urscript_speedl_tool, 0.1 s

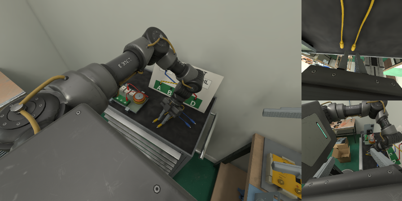R 254 241 102, -84 42 34, 37 -3 93, 110. L 62 602 348, -48 80 -36, 60 0 -80, 21. Base. Head 39 51. Camera 649, 0 78 63, 100 0 0

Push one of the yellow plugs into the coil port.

speedl(in_tool([0.000, 0.000, 0.000, 0.00, 0.00, 0.00]), a=5) # right
rq_move(0) # right
speedl(in_tool([0.000, 0.000, 0.000, 0.00, 0.00, 0.00]), a=5) # left
rq_move(207) # left
set_base([0.000, 0.000, 0.00])
set_head([0.00, 0.00])
